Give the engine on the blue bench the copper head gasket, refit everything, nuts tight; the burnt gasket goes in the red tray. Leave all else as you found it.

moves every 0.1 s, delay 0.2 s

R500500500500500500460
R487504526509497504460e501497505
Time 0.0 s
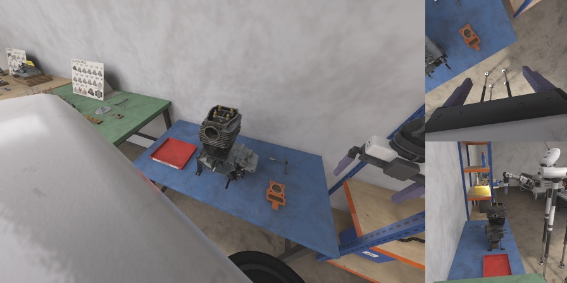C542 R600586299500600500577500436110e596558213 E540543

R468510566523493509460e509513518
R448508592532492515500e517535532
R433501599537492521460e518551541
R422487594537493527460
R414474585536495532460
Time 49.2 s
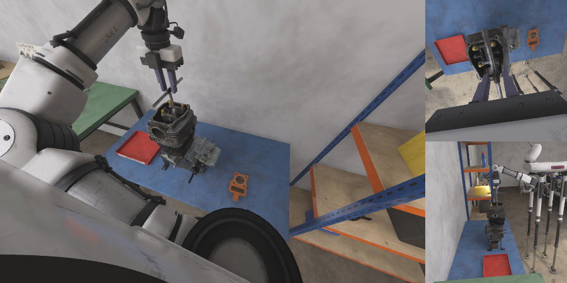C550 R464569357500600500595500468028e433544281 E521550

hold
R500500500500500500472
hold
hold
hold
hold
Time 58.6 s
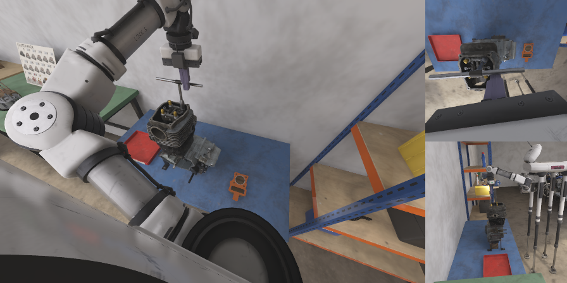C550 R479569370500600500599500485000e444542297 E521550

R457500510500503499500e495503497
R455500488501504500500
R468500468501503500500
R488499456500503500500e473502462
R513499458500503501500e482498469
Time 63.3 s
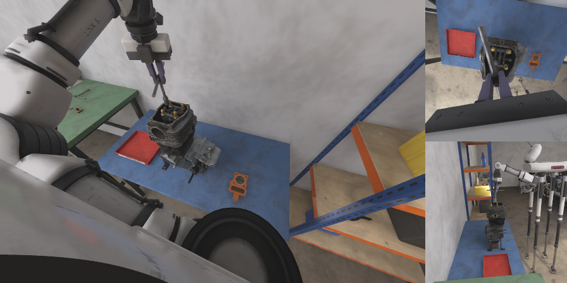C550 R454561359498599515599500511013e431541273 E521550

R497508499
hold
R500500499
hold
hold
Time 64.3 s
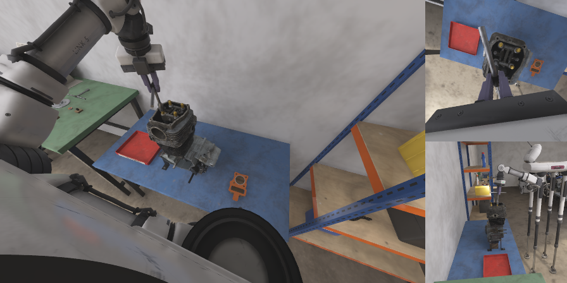C550 R452567357497598517598500517013e428544269 E521550

R499500508
R500501501
R501501494
R500501498500500500500
R499500506
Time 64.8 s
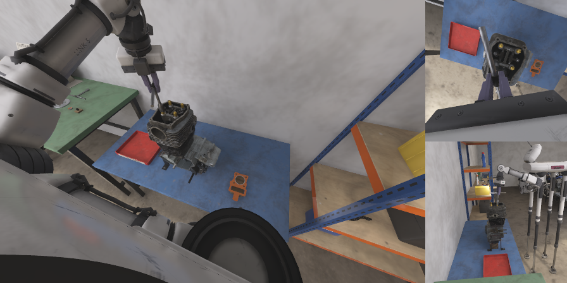C550 R452567357497598518598500517013e428545269 E521550

R500500502e502497501
R501501494e499497492
R500500499499500500500
R498499510495500499500
R498499513492500499500
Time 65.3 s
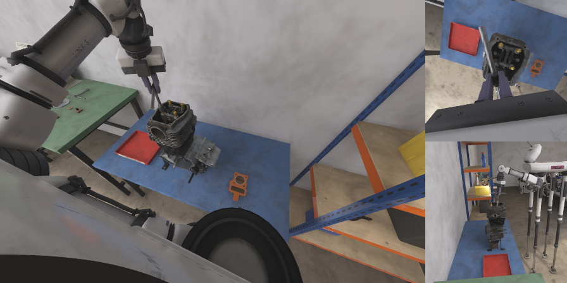C550 R452567358497599517598500517013e428544269 E521550

R499500510491500499500
R499500504492500499500
R500500501494500499500
R500500499496500499500
R500501498
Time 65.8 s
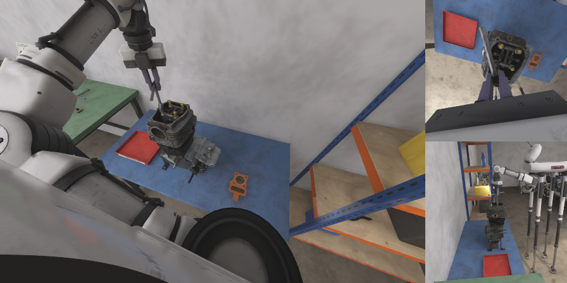C550 R451567362500600502598500517013e433542280 E521550

hold
hold
hold
R500505499498500500500
R500509498498500501515
R500508498
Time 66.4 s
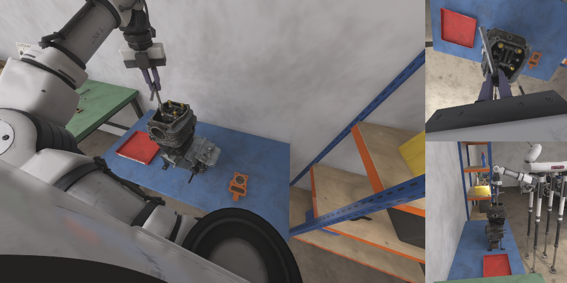C550 R451568362500600501598500517013e433543280 E521550

hold
hold
R500498500
R499486499
R496475496500500500472
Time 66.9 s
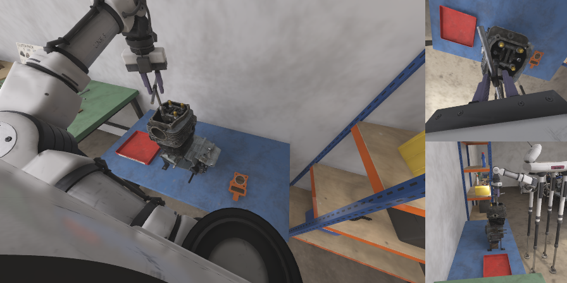C550 R451570361499600499598501517028e433544280 E521550

R486482484
R477497475
R482512480
R492519491e492506487
R499515498e497501493
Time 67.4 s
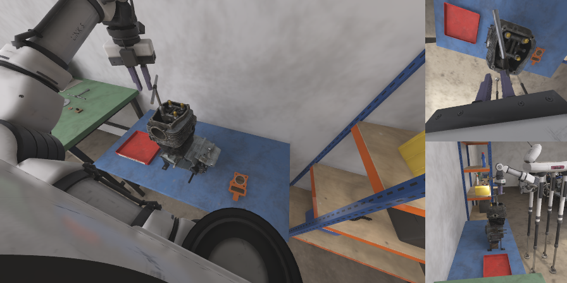C550 R444565353500600500598500517005e430544274 E521550

Re500499498
R500501500
hold
hold
hold
R509499495
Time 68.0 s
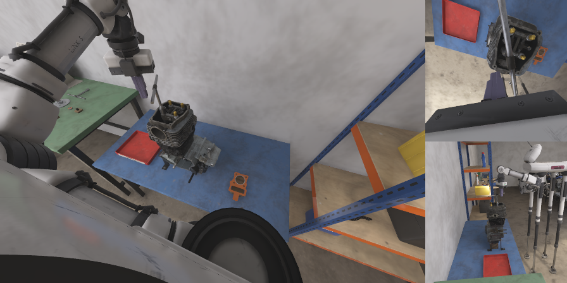C550 R444569353499600499598501517000e429544272 E521550

R521499493500500499500
R534499501e504494506
R541500513500499500500
R534500530500498500500
R517500542
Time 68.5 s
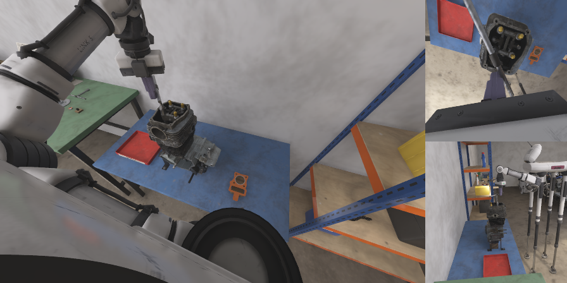C550 R457569354500600500598500518000e431542275 E521550

R492500543500499499500e518499533
R471500535501498500500e513500522
R458499514501498500500e502501504
R455500493
R465500471501499500500
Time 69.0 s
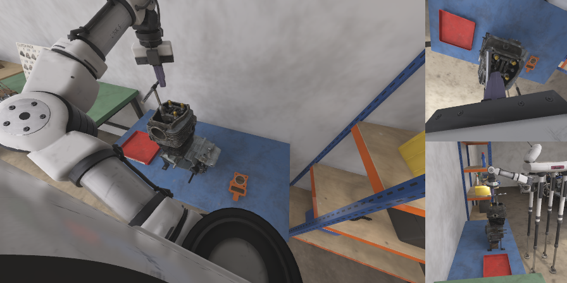C550 R450569371501600499598500521000e438542289 E521550

R482500458501498501500
R506500457500498501500e484498461
R527500465499498500500e491496470
R541499485e500496494
R544500506500499500500e506500517
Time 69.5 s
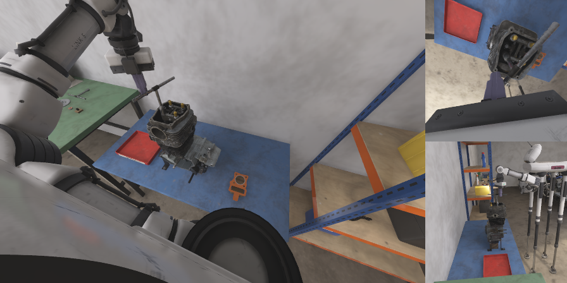C550 R447569353500600500597500524000e430542271 E521550

R535500527500499500500
R519500540499498499500
R495500543499498499500
R474500536500498500500e514501525
R459500517e503501505
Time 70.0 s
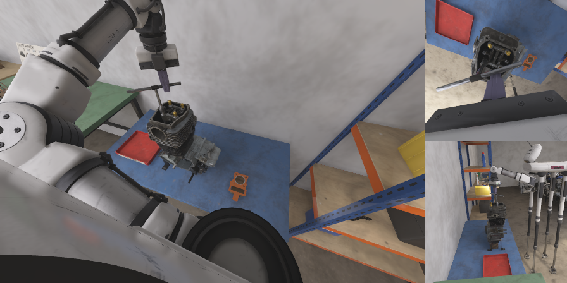C550 R459569367500600499596500527000e436542287 E521550

R455500495501499500500e492502488
R464500473501498500500e482502470
R480500459e479501459
R504499457500499501500
R525499464500498501500
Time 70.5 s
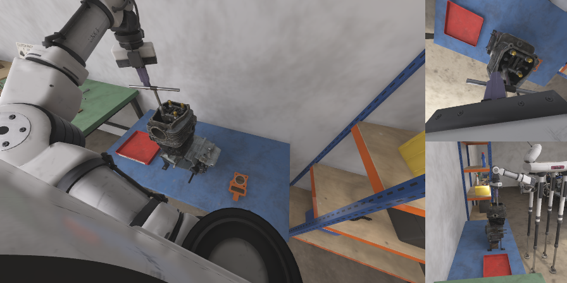C550 R441569361501600500596499530000e432543279 E521550

R540500483500498500500e499495491
R545500503e507493511
R537500525499499499500e513499533
R521500540499498500500e518503543
R497501544500498500500e519498536
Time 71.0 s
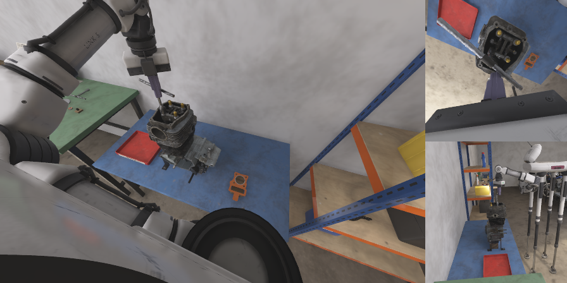C550 R459569357500600500595500532000e432542278 E521550

R476500538e515497523
R460499518501498500500e504500507
R454500497500498500500e494502491
R462500476e484502473
R478499461501498500500e479501460
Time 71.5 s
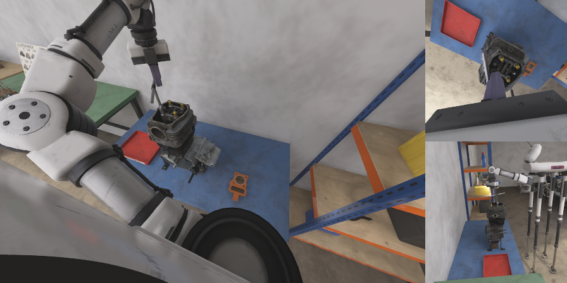C550 R446569370500600499594500535000e437542287 E521550

R502499456e482499458
R523500461500498501500e488500469
R539500480e496502492
R545500502499499500500e505499514
R537500524499498499500e514496531
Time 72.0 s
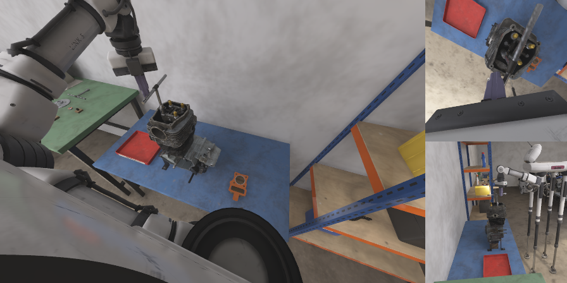C550 R450569352499600501592500538000e430542272 E521550

R523500539e518501541
R499500543500499499500e517506540
R480501539500499500500e515505530
R472500525500498500500e509503517
R474500511e502502505
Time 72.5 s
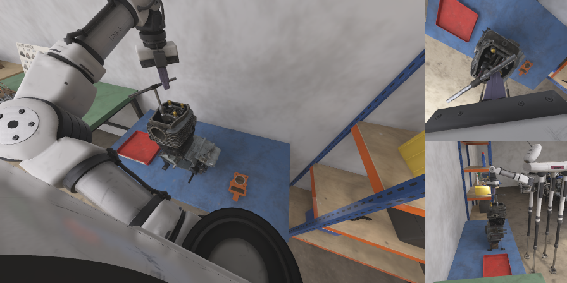C550 R456568370500600499591500541000e438543289 E521550

R483500502
hold
hold
hold
R508494500
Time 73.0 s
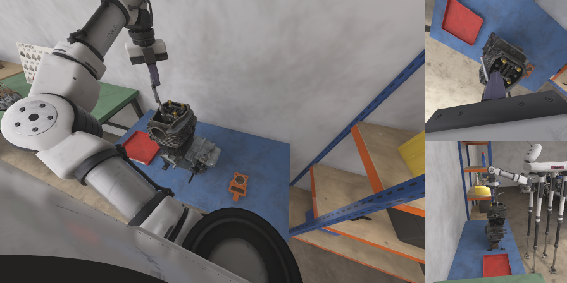C550 R449569372500600499591500542000e438544291 E521550

R515489499501499500530
R512483494501495500500
R503481488500488498500
R493485477500472494500
R486493469501458488500
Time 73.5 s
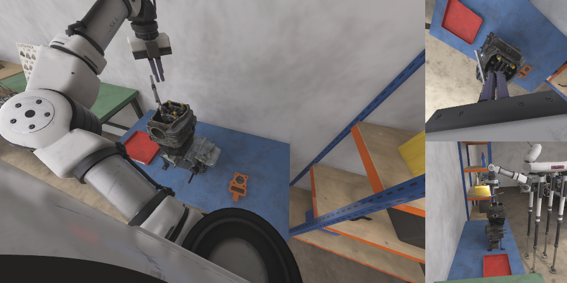C550 R453562370501600500587499549021e439541290 E521550

R485500475501453480500
R486503486500453472500e477521467
R487504493498456465500e478528470
R486503494496460461500e478536471
R485502494492463459500e481539474
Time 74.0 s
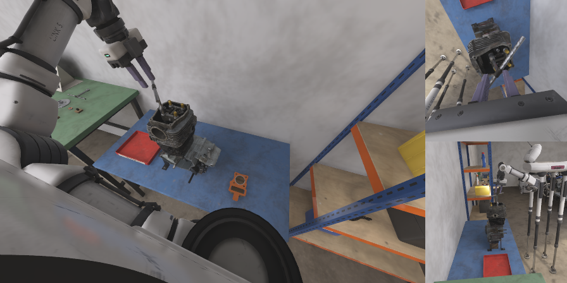C550 R447561359537592514518478596030e427549272 E521550

R487504495490467459500e484546476
R498513501493477467500
R509522506497486477500
R516522508499494488500
R517518507
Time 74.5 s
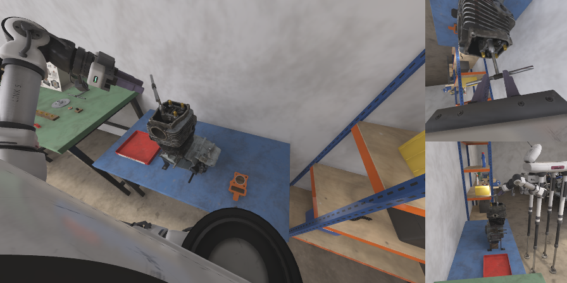C550 R444566359574557534459498591030e420571261 E521550

R517514507500500500500
R514511506500500501470
R508506504
hold
hold
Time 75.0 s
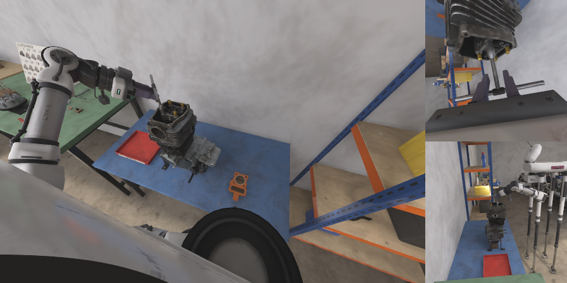C550 R451573362576555535458500591030e419577261 E521550

hold
hold
hold
hold
hold
hold
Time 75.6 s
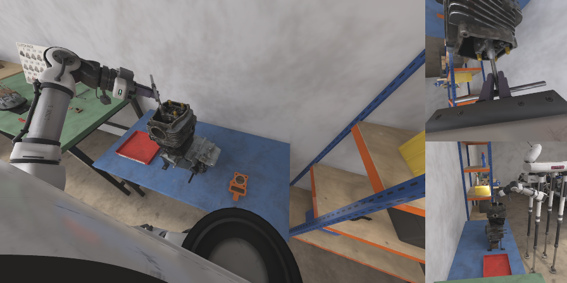C550 R451573362576555535458500591009e419577261 E521550

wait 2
R500492501
R500483501
R503473500e501482503
R510469500e502481502
R529476501e502486502
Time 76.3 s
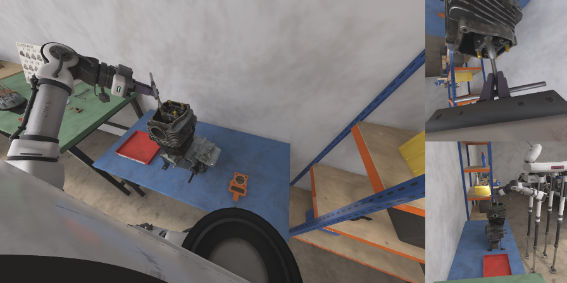C550 R451569362576556535458500591009e420573262 E521550

R549487501e501493502
R559496502500501503500e501492503
R560503501500502506500e503488508
R560508501501503509500e505483511
R559511502501504512500e508478516
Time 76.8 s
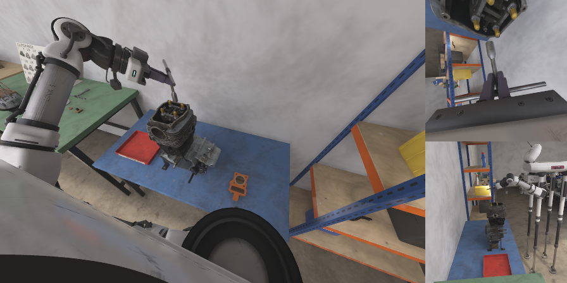C550 R473561363574558534459498591009e421567265 E521550

R559513503501505513500e511474522
R558515504501505514500e515471526
R557516505501505516500e520468530
R556517506501506517500e526466535
R555520508501507518500
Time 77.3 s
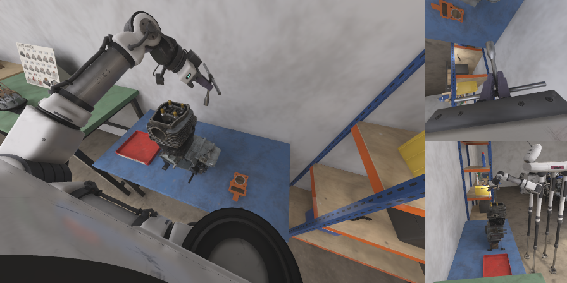C550 R505568365561574529468489594009e428552277 E521550

R553522510501507519500e537478547
R550525512501507521500e542494556
R547529514500508522500e547504559
R543535516500508522500e553505555
R539539517500509523500e556512551
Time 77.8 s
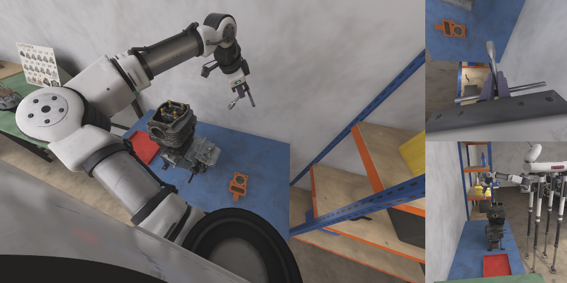C550 R533580371534591523487480597009e449544304 E521550

R533544517500509523500e557513544
R528548517499509523500e557510535
R523552517499508521500e554511528
R519554516500508520500e551515523
R514556515500508518500e545520519
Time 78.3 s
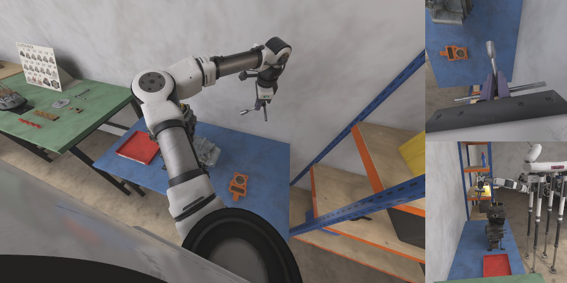C550 R552604380497598518511483598009e479549326 E521550

R511557514500507516500e544524517
R508558512500506515500e539527513
R507559511500506514500e537530510
R506560510500506512500e535533508
R505560509500506511500e535535506
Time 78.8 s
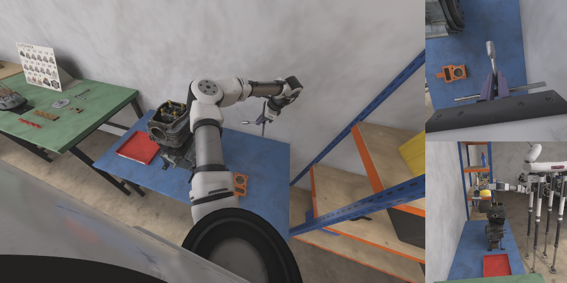C550 R559634387469593519528490595009e502562334 E521550

R504560508500506510500e532538503
R504560507500505509500
R503561506500505508500e532540497
R503561505501504508500e534541493
R502556504501503506500e528539490
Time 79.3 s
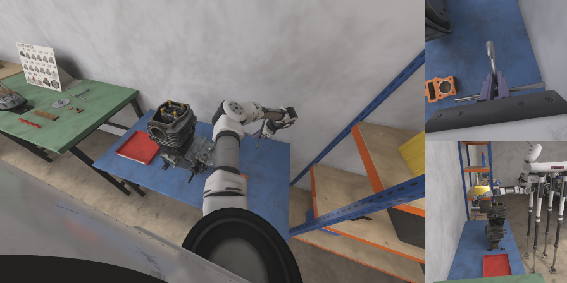C550 R562666392454586523539497592009e520583335 E521550

R500550502500502503500e521536490
R499540502500501501500e517529491
R499533501e513524491
R499522500
R499513500
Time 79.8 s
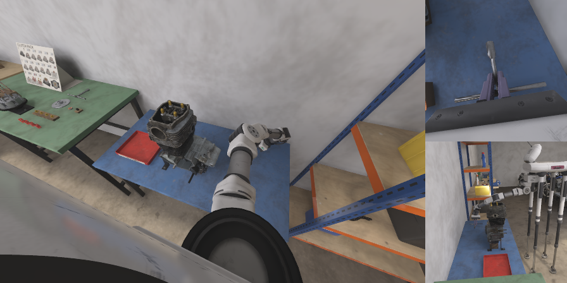C550 R563693393448582525543500590009e533600330 E521550

R500508500
R500508499
R499505499
R499501500
hold
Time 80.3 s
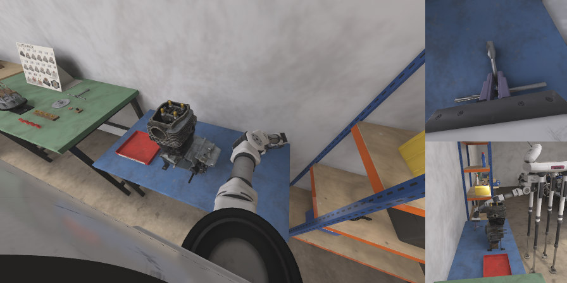C550 R562699393449582525544499590009e534605328 E521550

hold
R500500500500500500517
hold
hold
hold
hold
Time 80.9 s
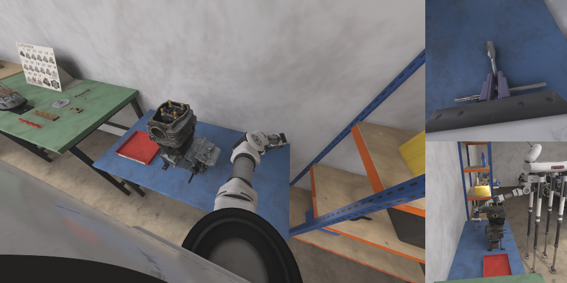C550 R562700394449582525543499590020e534605328 E521550

hold
R501498500
R503488498
R505476495
R506465494500501500500e488471510
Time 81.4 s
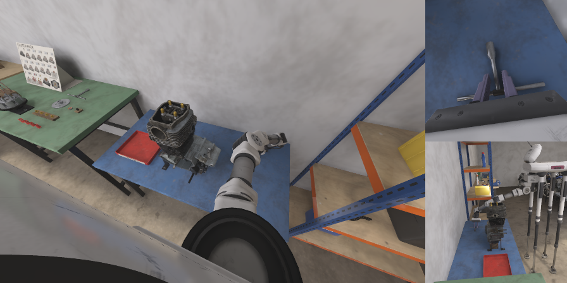C550 R563698393449582525543499590026e533603329 E521550

R505459493498502500496e486467510
R500452494495506500500e479463511
R495448495492509500500e474461510
R491443497490512500500e471460508
R488441497489514501500
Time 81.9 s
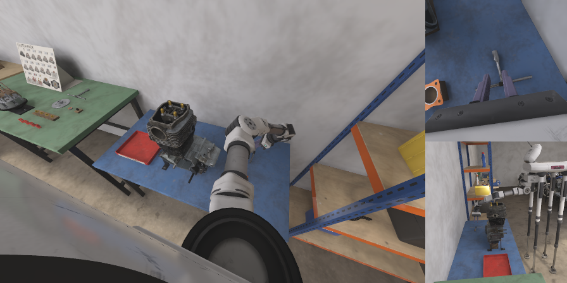C550 R564674390451584525551504586026e523585335 E521550

R486441497488515501500e470459501
R485441496487517502500e473459498
R484441496487518501500e472462496
R483441495488519500500e471464494
R481443494488521500500e468466491
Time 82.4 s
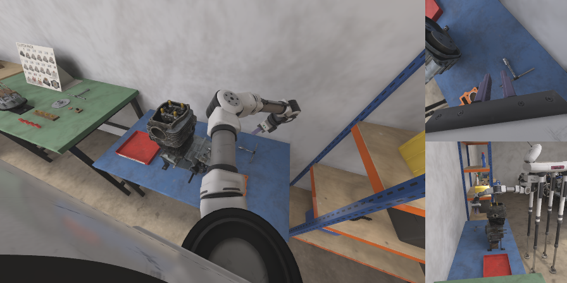C550 R557643388457588520574521564022e507563335 E521550

R479443493487523500500e467468488
R477445493487525500500e467470486
R474447491488527499500e464472483
R470449490488529498500e457485484
R466452489488530498500e454494483
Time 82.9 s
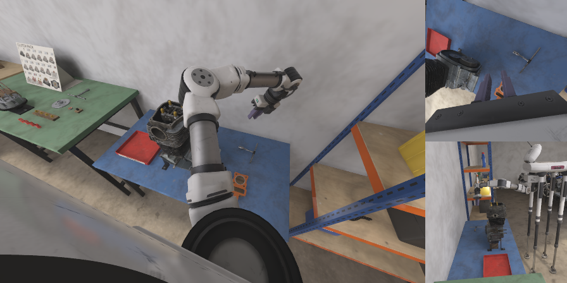C550 R545613384467593517593529521022e489546328 E521550

R461456488489532498500e454493479
R457461487490534498500e454492475
R453466487491535498500e454495472
R449472486491534498500e455501471
R446479486492534498500e456506470
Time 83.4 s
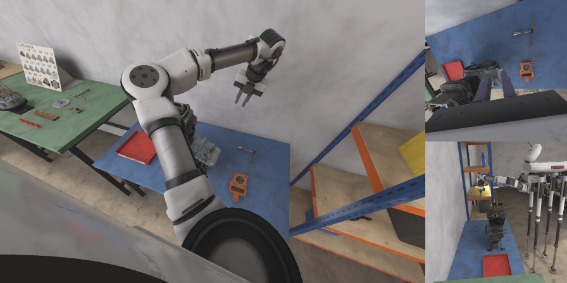C550 R524590377482597515588523458022e463542315 E521550

R444483487493533498500e459507468
R442488487493531499500e463506466
R441491488494530499500e468509468
R441495489495528499500e471513471
R441497489495526499500e475515474
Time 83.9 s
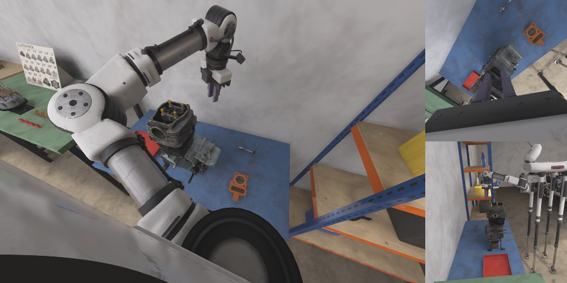C550 R494581369494599510548512413022e442546298 E521550

R440498490495525499500e480508474
R440500491494524500500e485498472
R441501492495523500500e489493474
R446503492496520500500e490500480
R463510494497514500500e492507489
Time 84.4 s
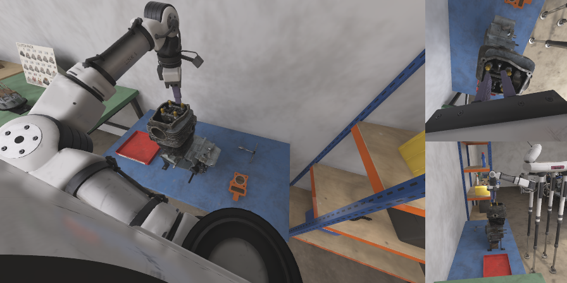C550 R462580364500600503505503400022e432549283 E521550

R481516498498508501500
R494512500
R499504500
hold
hold
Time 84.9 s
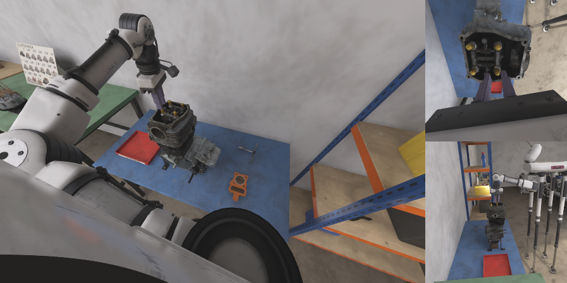C550 R451585362500600500491500400022e429552279 E521550

R500500500
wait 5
R500505500
R499511499500500499500
R499513499e498502497
R499511499e499497495
R500507499
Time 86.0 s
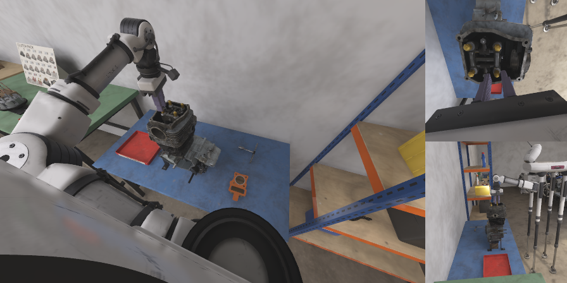C550 R451589361500600500491500400022e428553278 E521550

hold
hold
R500500500500499500478
hold
hold
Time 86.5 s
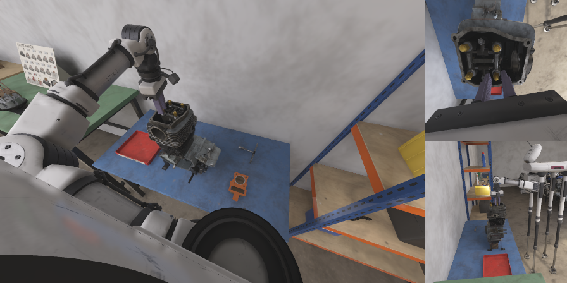C550 R451590361500600500491500400022e428553278 E521550

hold
hold
hold
R499499500500477500500e501495499
R499499501500453500500e503488497
R499499500500443500500
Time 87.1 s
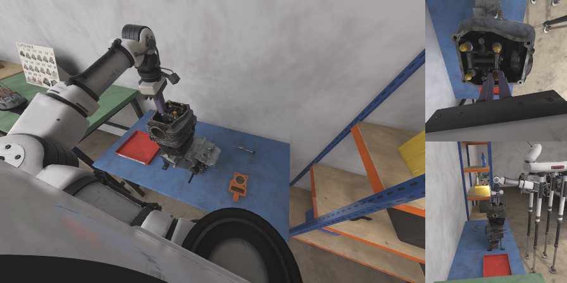C550 R451590361500600500504500400011e428552277 E521550

R500499500501441500500e504485496
R500499500501441500500
R500499500501441500500e505484496
R500499500500441500500e502494499
R500499500500441500500
